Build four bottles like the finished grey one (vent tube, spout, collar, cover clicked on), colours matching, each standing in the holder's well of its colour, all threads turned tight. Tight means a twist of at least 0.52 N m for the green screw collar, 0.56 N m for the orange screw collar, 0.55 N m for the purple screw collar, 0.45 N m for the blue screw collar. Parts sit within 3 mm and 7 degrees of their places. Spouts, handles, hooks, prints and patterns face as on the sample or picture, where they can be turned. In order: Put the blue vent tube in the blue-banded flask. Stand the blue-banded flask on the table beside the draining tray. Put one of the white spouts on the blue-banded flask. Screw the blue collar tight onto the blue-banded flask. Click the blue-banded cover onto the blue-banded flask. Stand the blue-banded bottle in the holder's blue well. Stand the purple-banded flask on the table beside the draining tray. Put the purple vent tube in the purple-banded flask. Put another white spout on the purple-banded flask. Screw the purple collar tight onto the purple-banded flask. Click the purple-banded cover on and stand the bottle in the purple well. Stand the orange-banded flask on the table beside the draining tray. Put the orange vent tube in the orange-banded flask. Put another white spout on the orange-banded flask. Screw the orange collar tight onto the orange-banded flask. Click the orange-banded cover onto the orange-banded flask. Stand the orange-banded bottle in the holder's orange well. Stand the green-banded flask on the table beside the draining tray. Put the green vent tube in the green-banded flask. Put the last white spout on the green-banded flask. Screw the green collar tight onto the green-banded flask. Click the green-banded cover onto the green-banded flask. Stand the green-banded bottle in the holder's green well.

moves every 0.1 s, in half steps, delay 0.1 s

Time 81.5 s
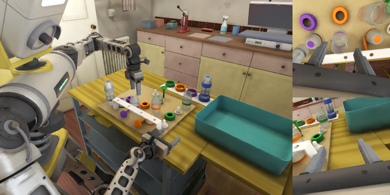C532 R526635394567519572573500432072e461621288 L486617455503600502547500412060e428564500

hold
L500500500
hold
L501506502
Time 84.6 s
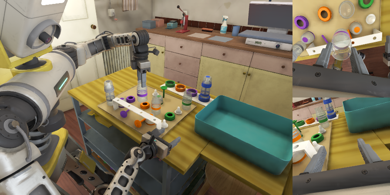C532 R526635394567519572573500432072e460620288 L496600441500600500536500407041e450562493

L574506425500514500500
L574506425499514498500e577496437
L574504425499514498500
L574504425499514498500
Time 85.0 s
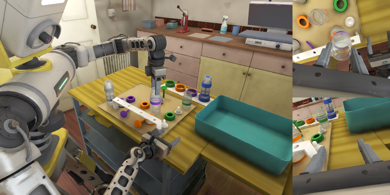C532 R526635394567519572573500432072e460620288 L512602425499600500526500404041e469563480

L574508425499514498500
L570522430499512498500
L562538439499510498500
L543564459499510498500
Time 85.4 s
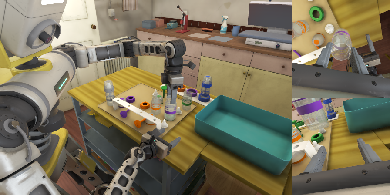C532 R526635394567519572573500432072e460620288 L527604409499600500517500401041e483563463

L525584479501510497500
L511586491499508498500
L503574498
L501552502500502500500
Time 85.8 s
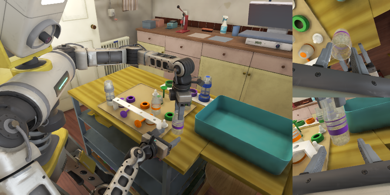C532 R526635394567519572573500432072e460620288 L534619402500600500510500401041e486569456

L499532503
L500514500
hold
hold
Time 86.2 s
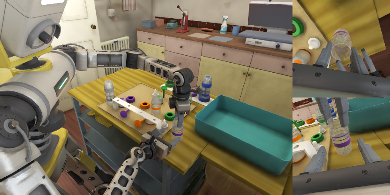C532 R526635394567519572573500432072e460620288 L534627402500600500509500400041e485573456

L500502500500500500519
hold
hold
hold
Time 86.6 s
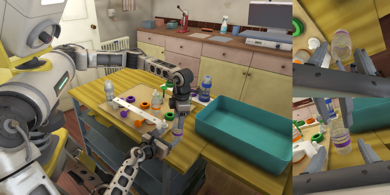C532 R526635394567519572573500432072e460620288 L534627402500600500509500400060e485573455

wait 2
R500502500 L500496500
Re495498503 L500490500e499490503
Re488492507 L500482500e499480503
Re483486510 L500474500e499472503
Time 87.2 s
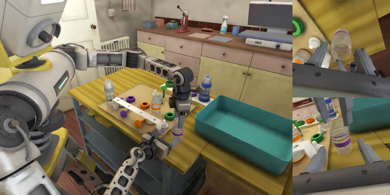C532 R526635394567519572573500432072e460620288 L534626402500600500509500400060e485572456

Re477484513 L500468500e498468501
Re476482514 L500466500e498466501
Re477482516 L500466500e498466501
Re477482516 L500468500e498468501
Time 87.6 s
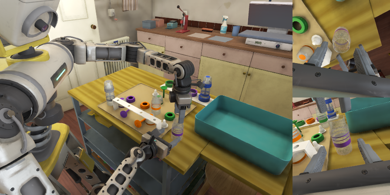C532 R526635394567519572573500432072e456617291 L534619402500600500509500400060e485566456

R500500500e480486514 L500474500e498472501
Re485490511 L500482500e498480501
L500490500e500488500
hold
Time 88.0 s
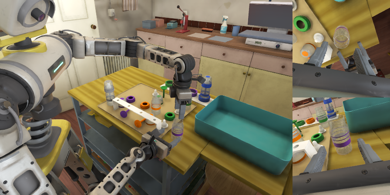C532 R526635394567519572573500432072e452614294 L534614402500600500509500400060e485560456

hold
L498498501500502500500
L495488503499506503500
L487482505500512504500
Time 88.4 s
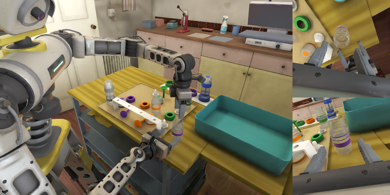C532 R526635394567519572573500432072e451613294 L534613403499600500508500400060e485559456

L475486510502520508500
R501500502 L464496514503528512500
R512500514 L459504517502534515500
R526502529 L458510515502536515500
